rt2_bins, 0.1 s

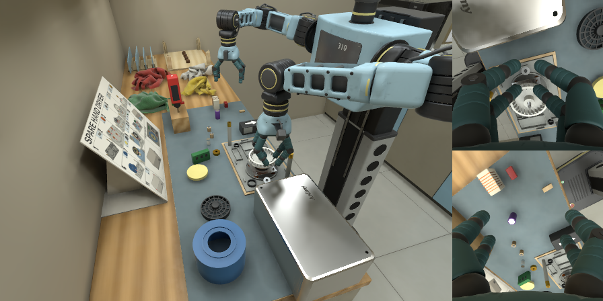R 374 -307 1044, 0 0 -100, -86 51 0, 90, tips 18 -53 131, 19 53 131, -19 53 131, -19 -53 131. L 409 201 1013, 3 10 -99, 96 -27 1, 15, tips 18 15 131, 19 -16 131, -19 -16 131, -19 15 131. Base. Camera 655 659 1440, -20 -76 -62, -96 28 -3

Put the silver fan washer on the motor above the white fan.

0 128 128 128 128 128 128 48 128 128 128 128 128 128 128 128 128 128 128 128 128 128 128 128 128 128 213 128 130 129 128 126 128 128 125 129 128 130 129 128 128 128
